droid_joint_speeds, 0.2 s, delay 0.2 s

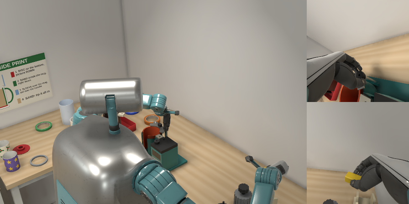R joints 25 61 -9 115 61 -52 55, 538 -302 242, 29 59 -76, 95 -26 17, 19, tips 15 29 124, 21 62 125, 4 62 125. L joints 82 53 -80 110 44 -97 97, 526 315 163, 0 0 -100, -71 -70 -1, 27, tips 15 -26 125, 24 -68 126, 7 -68 126. Torso joints 324. Base. Camera -453 -963 1172, 51 72 -47, 80 -60 -5

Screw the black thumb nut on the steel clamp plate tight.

[-0.01, 0.01, 0.01, 0.02, -0.01, 0.00, 0.01, 0.96, 0.000, 0.000, 0.000, 0.000, 0.000, 0.000, 0.000, 0.000, 0.000, -0.02, 0.24, -0.01, 0.17, -0.01, 0.45, -0.55, 0.92, 0.000, -0.022, -0.004, 0.002, 0.001, 0.000, 0.000, -0.004, -0.004, 0.000, 0.000, 0.000, 0.00]
